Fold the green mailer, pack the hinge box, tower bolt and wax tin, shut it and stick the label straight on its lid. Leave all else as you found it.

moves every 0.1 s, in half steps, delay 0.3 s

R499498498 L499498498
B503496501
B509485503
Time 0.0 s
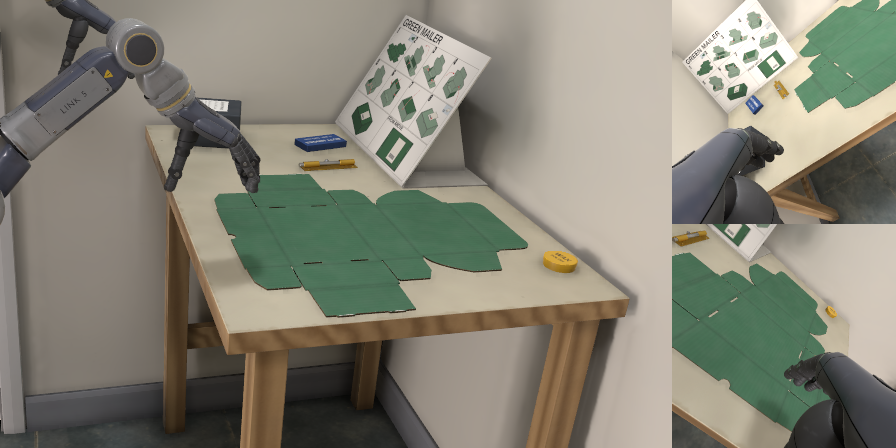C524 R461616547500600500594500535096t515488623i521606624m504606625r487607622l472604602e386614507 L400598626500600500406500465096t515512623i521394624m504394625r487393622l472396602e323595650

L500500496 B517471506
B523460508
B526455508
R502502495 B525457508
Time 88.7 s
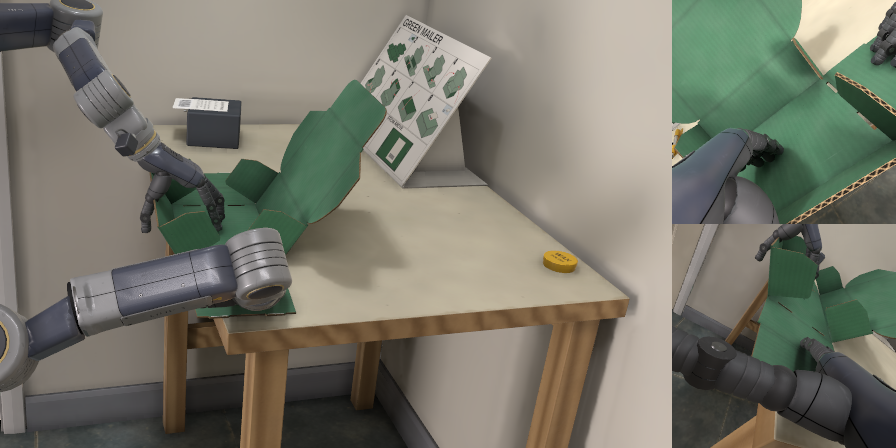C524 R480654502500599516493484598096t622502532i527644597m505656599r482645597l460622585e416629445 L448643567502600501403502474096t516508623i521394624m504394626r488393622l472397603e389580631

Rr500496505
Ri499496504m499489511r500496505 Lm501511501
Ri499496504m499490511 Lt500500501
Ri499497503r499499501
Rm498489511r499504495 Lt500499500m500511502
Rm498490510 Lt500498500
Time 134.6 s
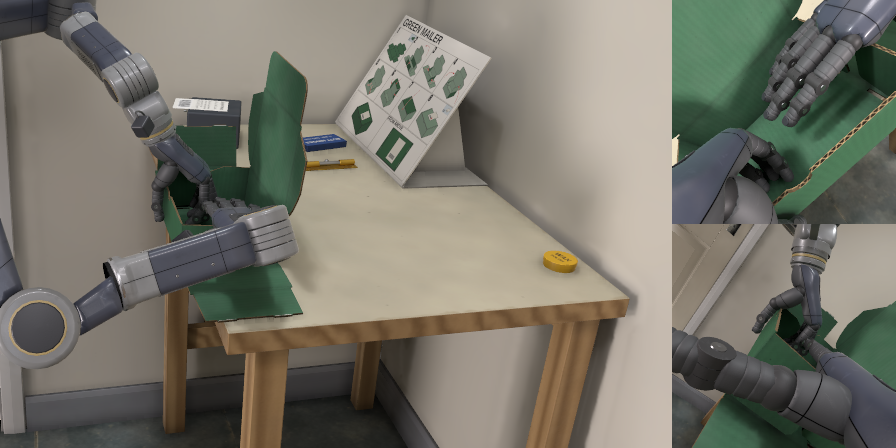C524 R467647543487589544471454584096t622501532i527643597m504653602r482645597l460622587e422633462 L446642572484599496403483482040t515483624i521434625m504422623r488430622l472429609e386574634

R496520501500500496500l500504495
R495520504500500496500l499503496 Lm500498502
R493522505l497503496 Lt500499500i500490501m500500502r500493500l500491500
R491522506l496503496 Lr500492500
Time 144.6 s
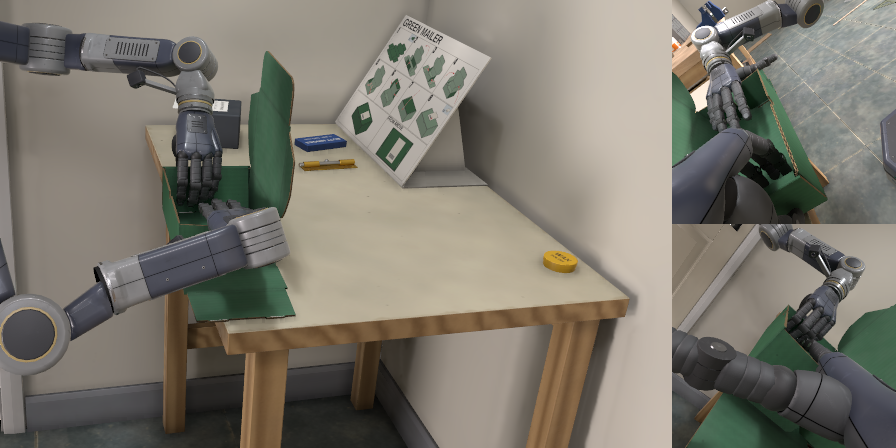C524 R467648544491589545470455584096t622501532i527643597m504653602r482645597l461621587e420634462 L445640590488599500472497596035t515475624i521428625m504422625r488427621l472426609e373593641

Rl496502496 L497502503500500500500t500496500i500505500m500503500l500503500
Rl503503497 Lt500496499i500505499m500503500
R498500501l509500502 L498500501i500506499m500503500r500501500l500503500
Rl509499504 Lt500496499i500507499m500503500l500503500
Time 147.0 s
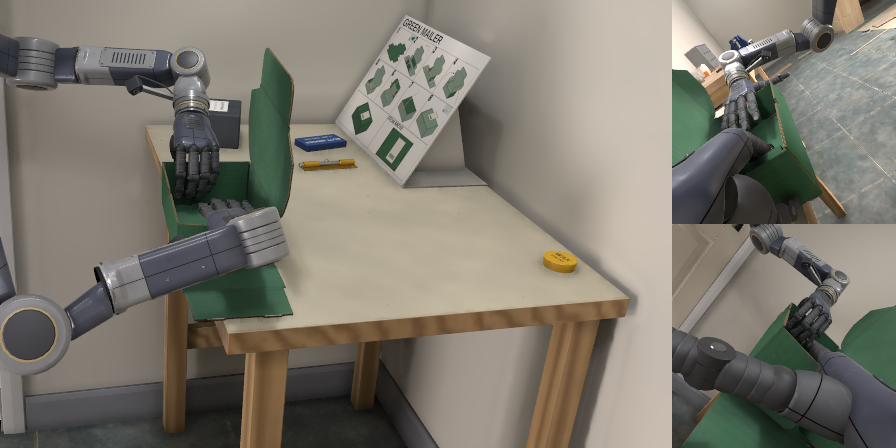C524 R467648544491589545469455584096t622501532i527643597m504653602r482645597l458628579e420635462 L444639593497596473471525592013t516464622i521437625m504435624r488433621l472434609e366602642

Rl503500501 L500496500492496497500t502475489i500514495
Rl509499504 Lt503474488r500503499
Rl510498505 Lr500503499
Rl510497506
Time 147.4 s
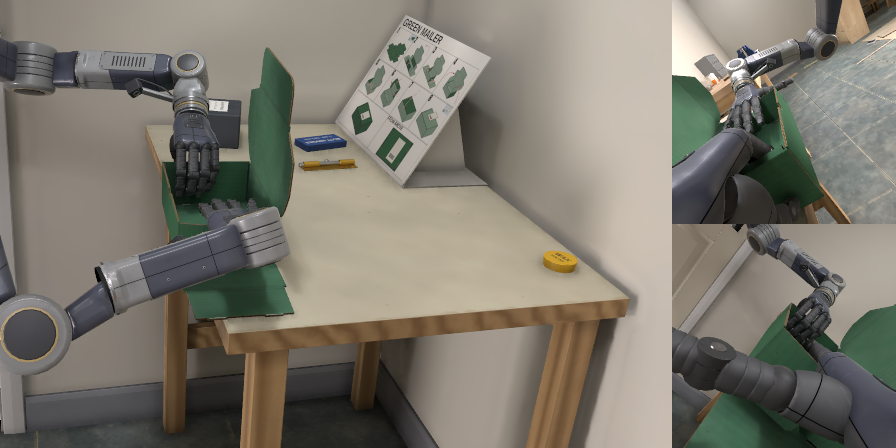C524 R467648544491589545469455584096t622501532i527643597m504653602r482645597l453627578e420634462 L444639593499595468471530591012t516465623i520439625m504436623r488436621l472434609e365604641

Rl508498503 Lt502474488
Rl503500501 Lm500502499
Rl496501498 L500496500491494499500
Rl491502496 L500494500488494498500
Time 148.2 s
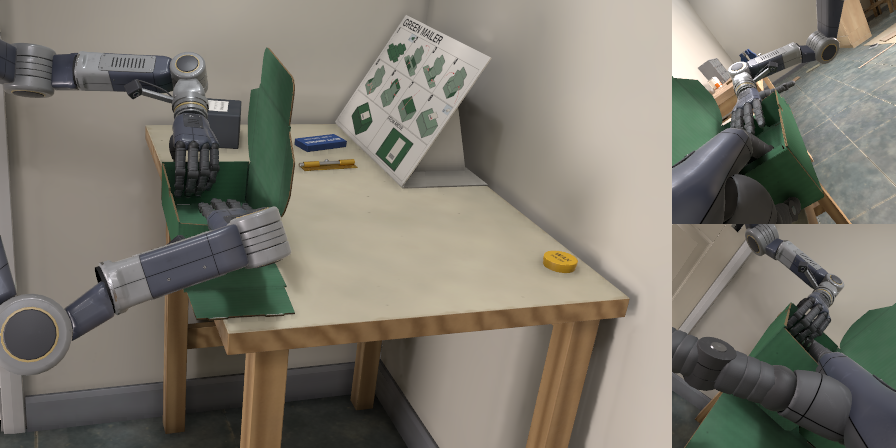C524 R467647544491589545469455584096t622501531i527643597m504653602r482645597l458625582e420634462 L444638593500594465471534590012t516465623i521439625m504437623r487437621l472433609e364605641

Rl502503496
Rl508504495 Lt501472488i500512496
Rl508503497
Rl509498503 Ll499504500
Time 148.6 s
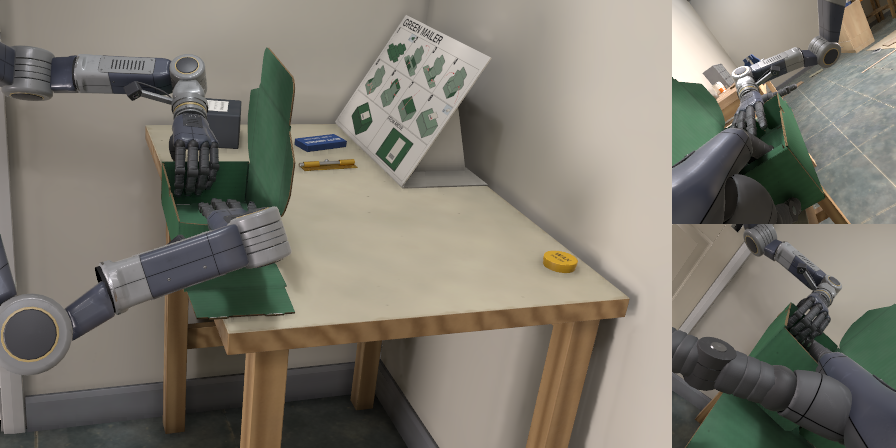C524 R467647544490589545469455584096t622501531i527643597m504653602r482645597l454626579e421634462 L444638593500593463472535589012t516466623i521440625m504437623r487437621l472433609e364606641

Rl509493509 L500496500494494500500
Rl506493509 L502496499494494507500t501472487
Rl499495507 L502498499497496514500l500504500
Rl492496505 L504500499499498520500i499511495m500502499
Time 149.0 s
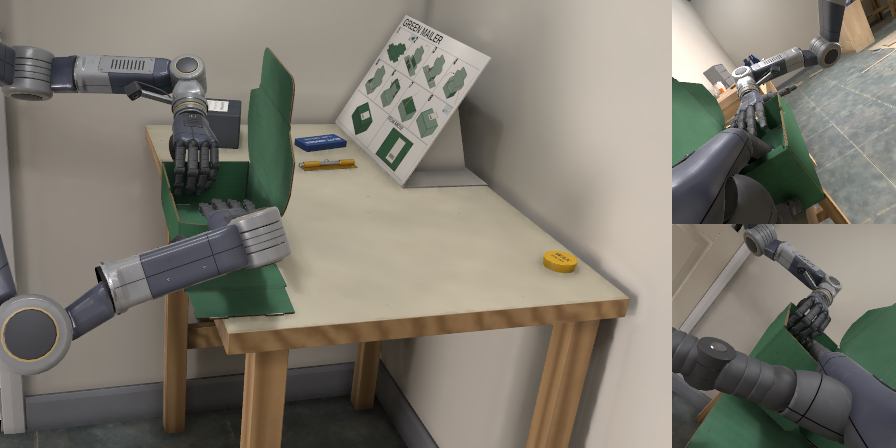C524 R467647544490589545469455584096t622501531i527643597m504653602r482645597l466624584e421634462 L444638593499593463471535589012t516466623i521440625m504437623r487438621l472433609e364606641

L505502496501500525500
Rl491500499 L504504494503500529500
Rl492504494 L502504495505500528500t504471487i500510496m500501500e544472487
Rl495502496 L502504495505500528500l498503500
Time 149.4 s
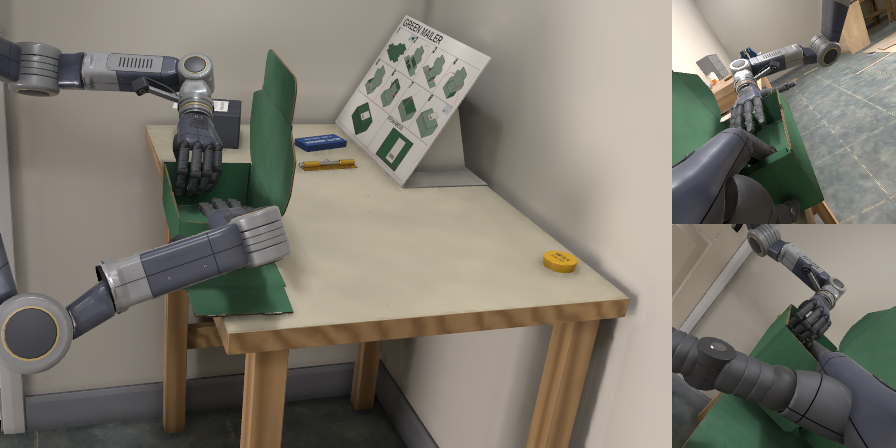C524 R467647544490589545469455584096t622501531i527643597m504653602r482645597l460619590e421634462 L444639593488593466468529590012t514466623i521441624m504438623r487438621l473435609e369602640

Rl501503496 L502502495503500523500
R497506499l508504495 L500504496502500516500
L499506496501498513500t505471487
Rl508502498 L499508496500498511500
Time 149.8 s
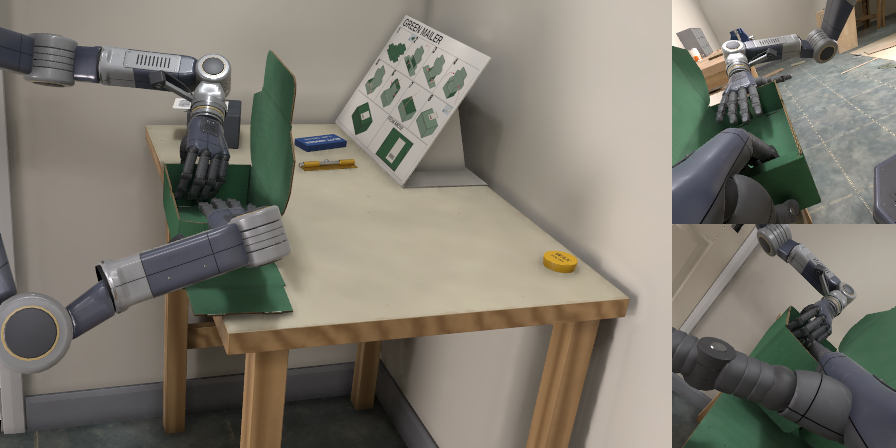C524 R467647544490589545469455584096t622501531i527643597m504653602r482645597l455622585e421634462 L444640593472592472466518592011t513466623i521441624m504438623r487438620l472437609e377598637

Rl508499502 L499512498t506471487
Rl505498504 L499516498497498510500
Rl499497504 L499520498498498512500
Rl492496505 L499522498
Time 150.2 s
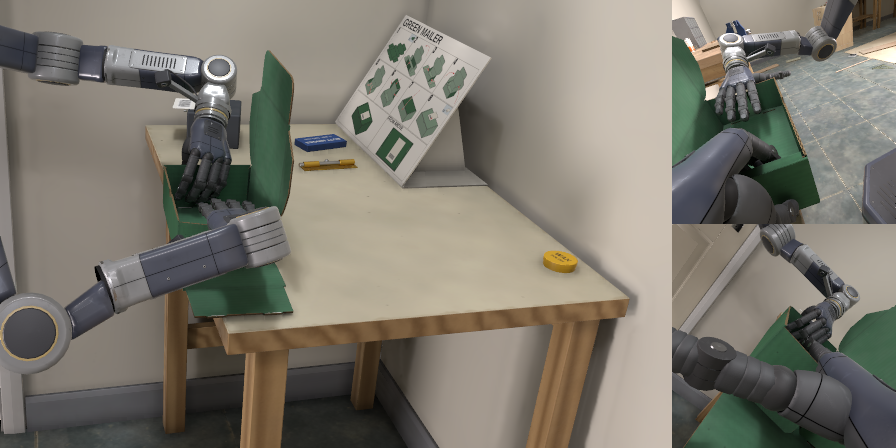C524 R467647544491589545469455584096t622501531i527643597m504653602r482645597l464625581e420634462 L444640593470591473466516593011t513466623i521441624m504438623r487438620l472437609e378597636

Rl492495505 Lt505472487i499513495l501501500
Rl492496503 L499522496497498514500
Rl493498501
Rl496502496 Ll500502500
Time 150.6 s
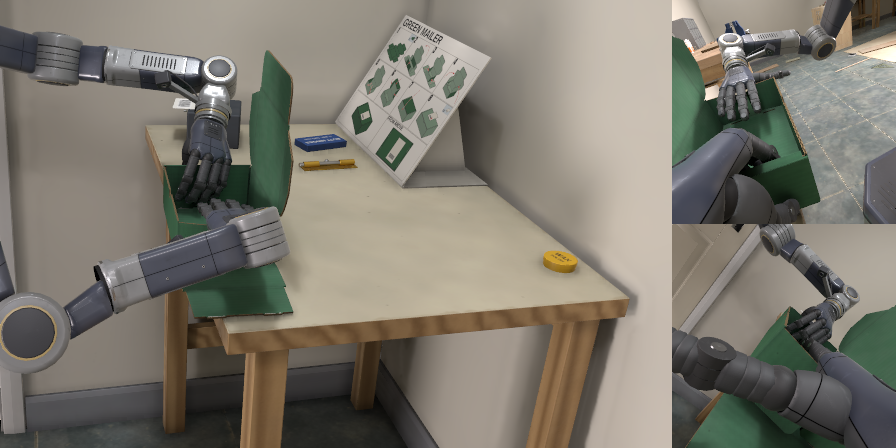C524 R467647544491589545469455584096t622501531i527643597m504653602r482645597l459620588e421634462 L445640593470592473467517593011t514466623i522441624m504438623r487438620l472436609e379597636

Rl501506493
Rl508505495 L497520497
Rl508506493 L497518497497496514500
Rl508503497 L497514497496496512500l500501500
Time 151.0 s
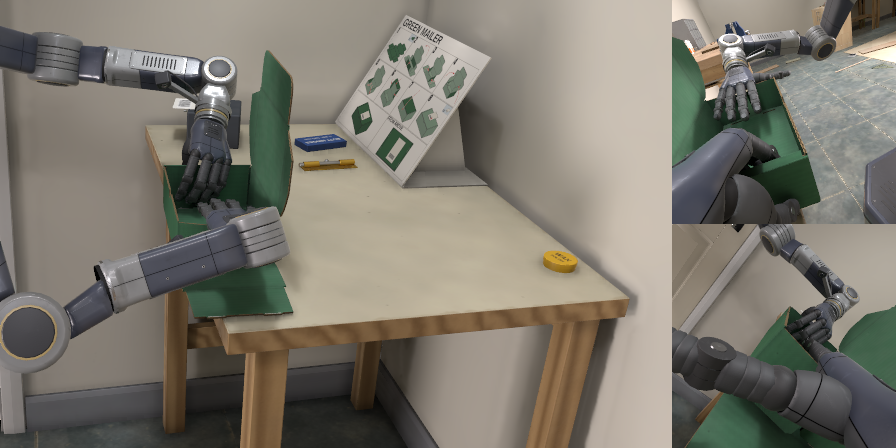C524 R467647544491589545469455584096t622501531i527643597m504653602r482645597l454621586e421634463 L445640593470592473467517593011t514466623i522441624m504438623r487438620l473437609e379597636

Rl507500500 L497510497497496510500
Rl504496506 L497506497497496508500
Rl498495506 L497502497496496506500
Rl492495505 L497498497495496504500
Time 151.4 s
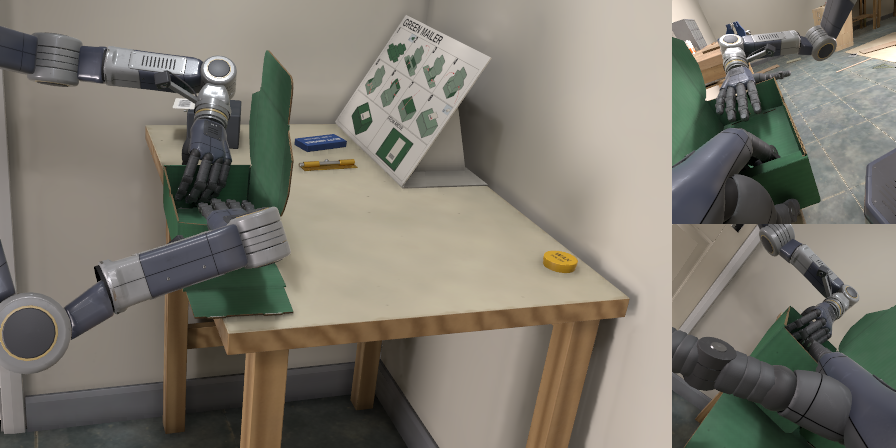C524 R467648544491589545469455584096t622501531i527643597m504653602r482645597l465627580e421634462 L445640593471592473466517593011t514466623i522441624m504438623r487438621l473436609e378597636

Rl492495505 L497496499
Rl492496504
Rl494496503
Rl497501499 L499498498498498505500
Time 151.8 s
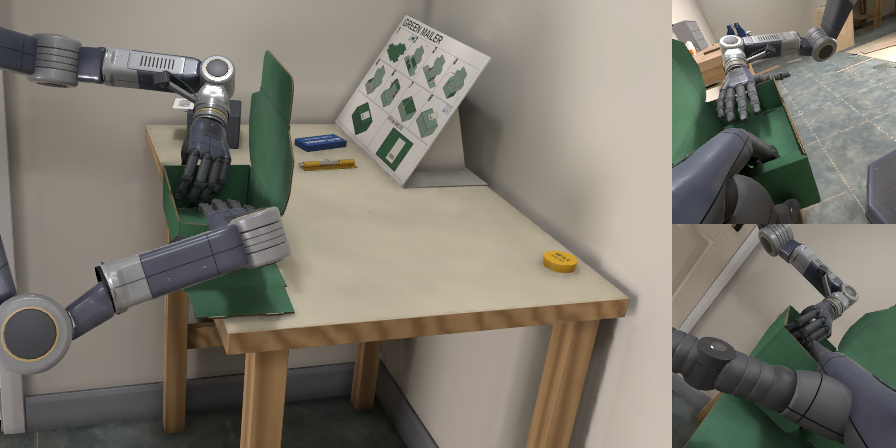C524 R467647544491589545469455584096t622501531i527643597m504653602r482645597l459620588e421634462 L444640593471592472466517593011t514466623i522441624m504438623r487438621l473436609e377598637

Rl503506494 L499500498
Rl507508492 L499500498498498505500r500502500
Rl508504495 L499502498499498507500
Rl508504495 L499504498499498507500
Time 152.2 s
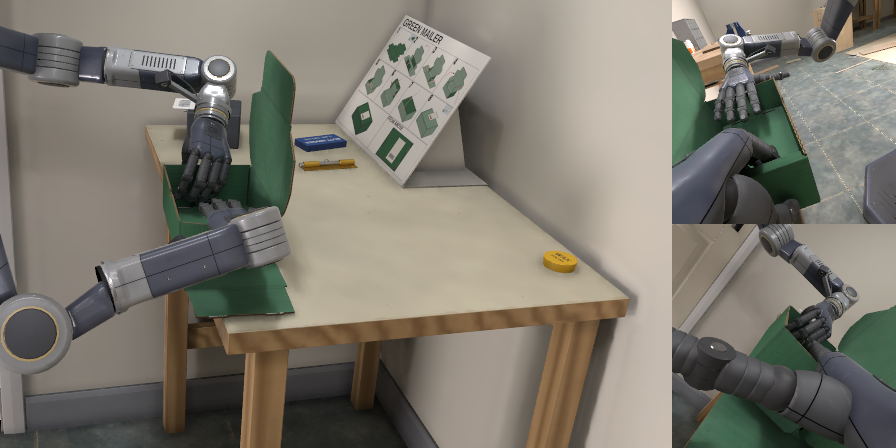C524 R467647544491589545469455584096t622501531i527643597m504653602r482645597l456622586e421634462 L444640593470591472466517593011t514466623i522441624m504438623r487438621l473436609e378597636

Rl506504495 L497508499499498507500r501503499
Rl502503496 L497512499
Rl495502496 L497518499497498510500
Rl491502496 L499520498
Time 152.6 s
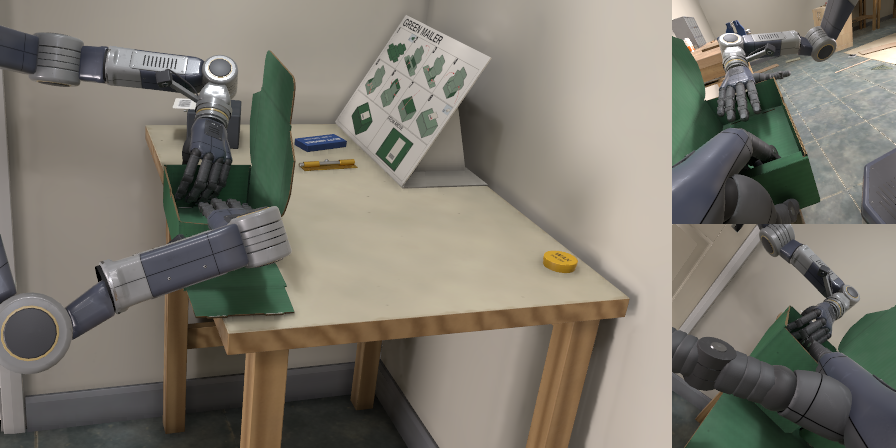C524 R467647544490589545469455584096t622501531i527643597m504653602r482645597l466626581e421634462 L444640593469591473466516593011t514466623i522441624m504438623r488438621l473436609e379597636

Rl491500498 L497522499
Rl492496504 L497524499
Rl494493508 L497524499497498514500
Rl499492510
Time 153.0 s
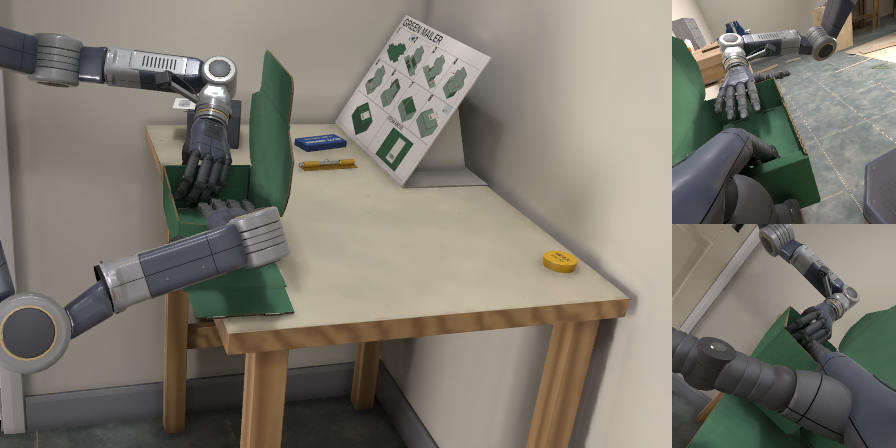C524 R467647544490589545469455584096t622501531i527643597m504653602r482645597l458628578e421634462 L445640593470592473467517593011t514466623i522441624m504438623r488438621l473437609e379598636

Rl506493509
Rl510495506
R498500501l509500501
R498488501l508504495
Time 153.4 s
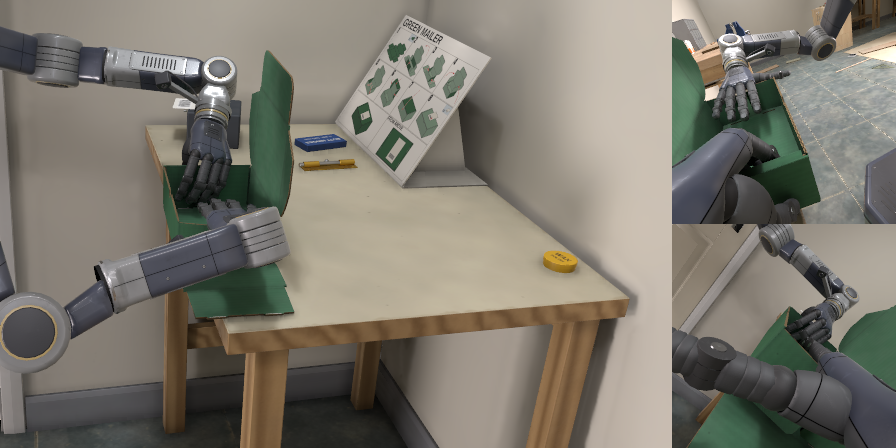C524 R467647544490589545469455584096t622501531i527643597m504653602r482645597l457619589e421634463 L445640593471592473467517593011t515466623i522441624m504438623r488438621l473437609e379598635

R501472493l505507492
R509458475496504500500l498505495
R515456462491506499500l495502498
R509474473l494499501
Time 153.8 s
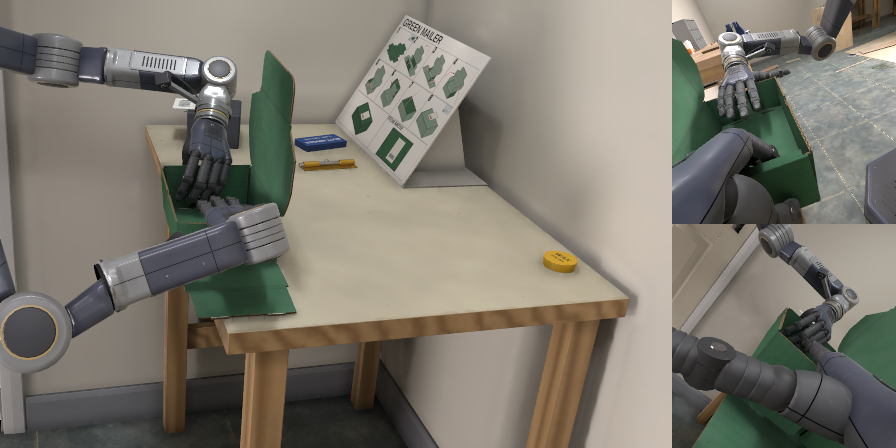C524 R467644543490589545469455584096t622501531i527643597m504653602r482645597l466621586e421633462 L445640593471592473467517593011t515465623i522440624m504438623r488438621l473437609e379598635

hold
hold
L501500502500500500500
R500500500
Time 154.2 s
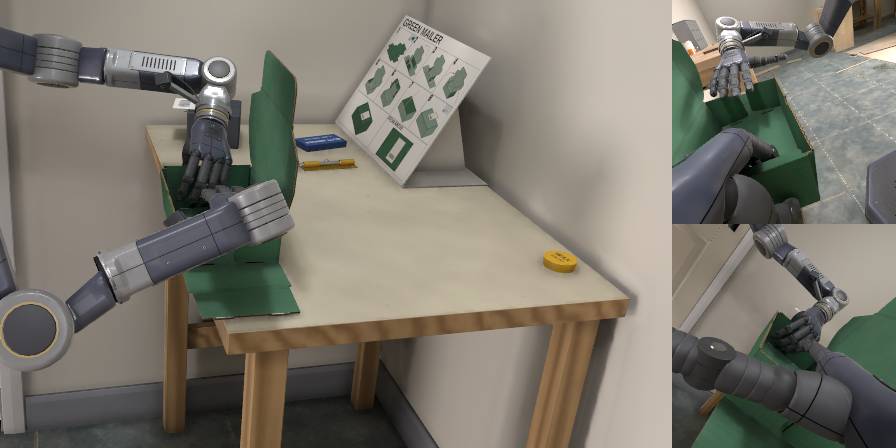C524 R468639537492591541471458586096t622501531i527643597m504653602r482645597l460623585e423631459 L445640593471592472466517593011t515465623i522440624m504438623r488438621l473437609e379598635

Lt504471487i498517494m500505499l500503499
L494500496
hold
R499500498 Lt504471487i499519493m500505499
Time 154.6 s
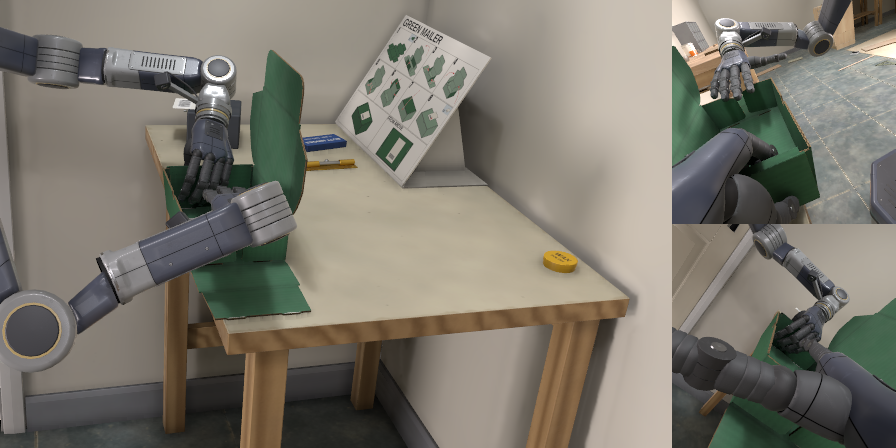C524 R469639538492591541471458586096t622501531i527643597m504653602r482645597l460623585e423631459 L446640593473592473467518593009t515463623i521440625m504438623r488438621l473438609e378598636

R506496483496502500500 L496506500499500507500
R513488462491504499500 L491512499498500512500
R515484451488506498500 L489518500499500513500
R518486448487506499500 L488524498500500515500
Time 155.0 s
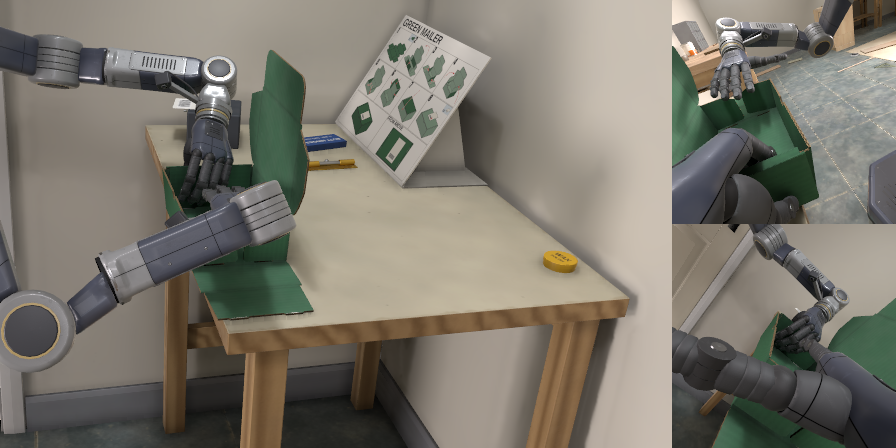C524 R470638535492592539472460587096t622501531i527643597m504653602r482645597l460623585e423631459 L445640593471591472466518592008t514463623i519441625m504440624r488439620l472439609e378598636

R526484429483508500500 L487526501500500515500
R533480405478512500500e511466457 L488526503498502516500i501517494
R536492397476518499500e503468454 L490526506
R534510407478524500500e491482462 L490526506500502515500
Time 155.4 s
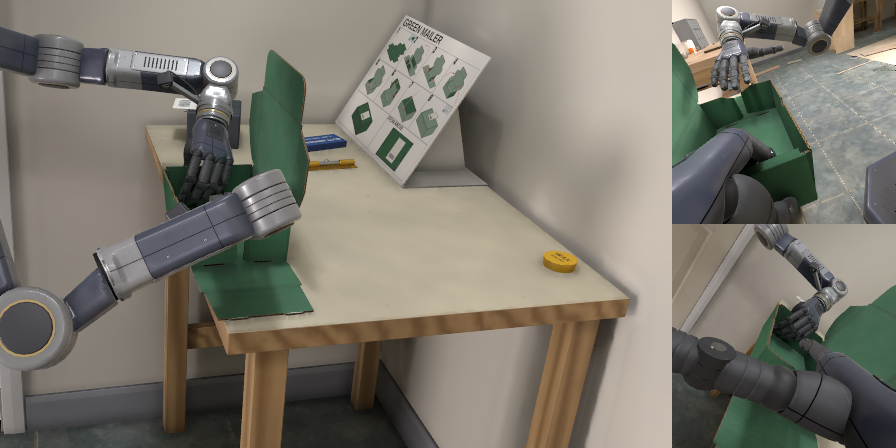C524 R474635522495595531476469592096t622501531i527643597m504653602r482645597l460623585e425627454 L445640593470591472466517592008t513463623i519441625m504440624r488439620l471439609e379598635

R533528420480528499500e483496473 L490524508t505473488i500517493
R533540433482530499500e479502480 L490524508499502518500t505474488m501504498
R543534463483532500500 L490524508t504475489i499516494r500501500
R556522495483532500500
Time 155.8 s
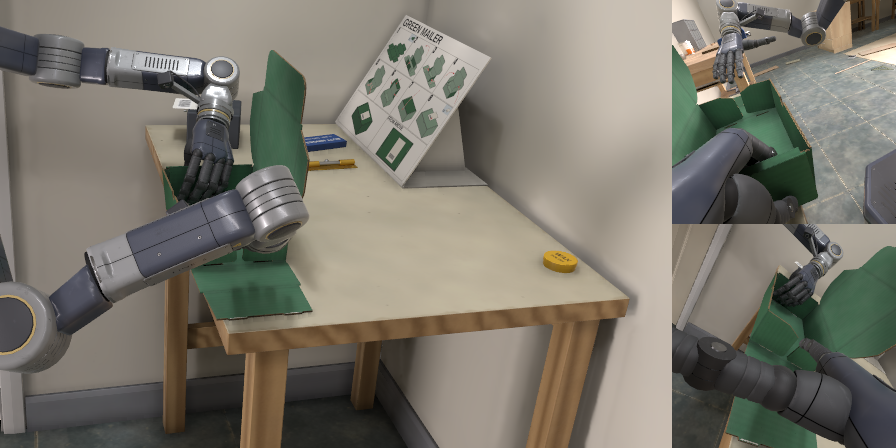C524 R482638498499599514496486599096t622501531i527643597m504653602r482645597l460623585e423623445 L445640593469591473467517593008t514463623i521440625m504439624r488439620l472439609e380598635

R559510528487528499500
R555500556491522499500 L490524506498500516500
R536498578496508500500
R513500596502494499500
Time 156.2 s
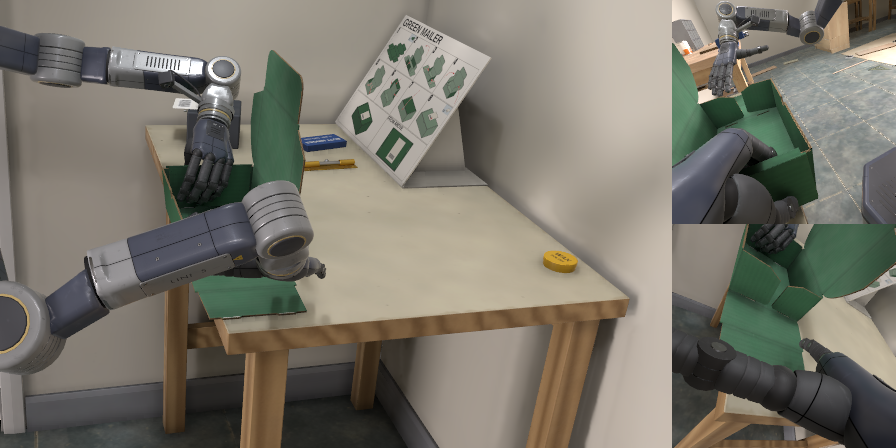C524 R493643497500600504516496599096t622501531i527643597m504653602r482645597l460623585e425621446 L445640594469591473468517593008t514463623i520440625m505439624r488439621l472439609e380597634

R495502605507484497500e528496538
R486500605509480496500
R480500584508484499500
R476502559504488500500
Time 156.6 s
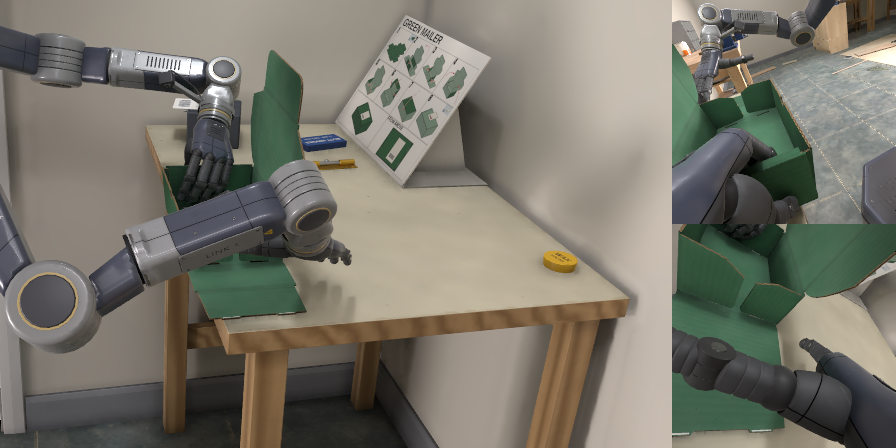C524 R497643516500600505515495599096t622501531i527643597m504653602r482645597l460623585e433618454 L445640594469591473469517593008t514463623i520440625m505439624r488439621l472439609e380597635

R476500531502494499500
R476500510i501501499
R477502501i504501498
R480502499i507502496
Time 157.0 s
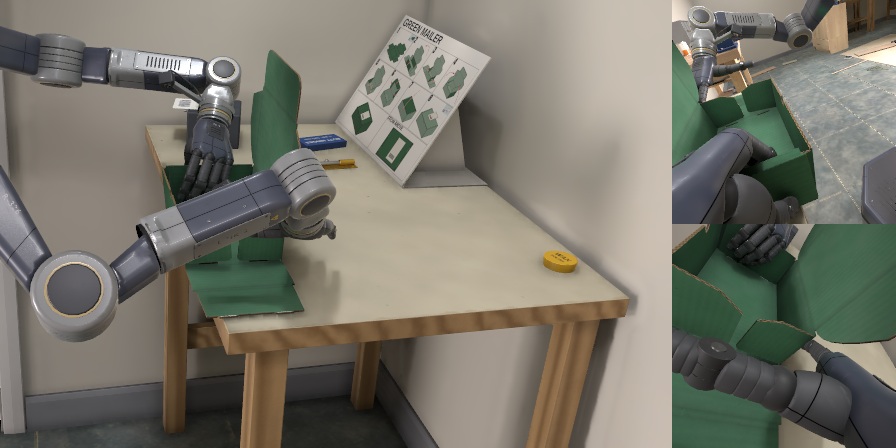C524 R493643530501600509506491599096t622501531i524643598m504653602r482645597l460623585e435620459 L445640594469591473469517593008t514463624i520441625m505439624r488439621l472439609e380597635

R483500500i511503495
Ri511503495
R501502504i511502497
R518502501i510500500
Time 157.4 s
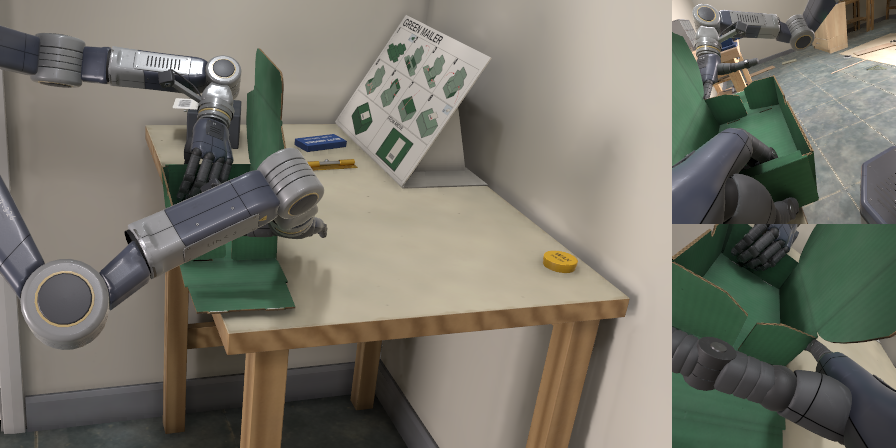C524 R490643529500600509507491599096t622501531i524644596m504653602r482645597l460623585e433622458 L445640595469591473469517594008t513464624i520442625m505440623r488439621l472439609e380597635

R528500478495502498500i507496505
R532498446493510499500i500496506
R529498417493516499500i493497505e492488464
R518498400492518501500i492500500e481492454 Lt505474489i500513495m500502499l501500500
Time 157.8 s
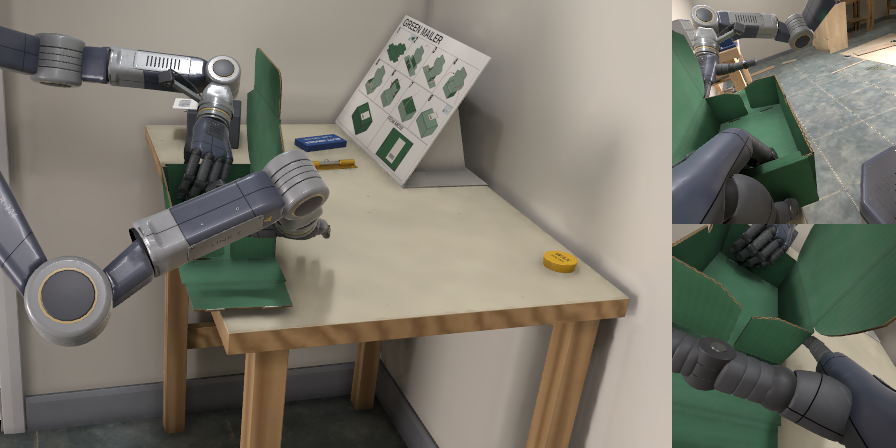C524 R493643527500600508508492599096t622501531i535645594m504653602r482645597l460623585e434620458 L445640595469591473469517594008t513464624i520442625m505440623r488439621l472439609e380597635

R503498400494514500500i495502497
R490498409i498504495
R467500427502494499500i500504495
R444500445506480500500i500504495
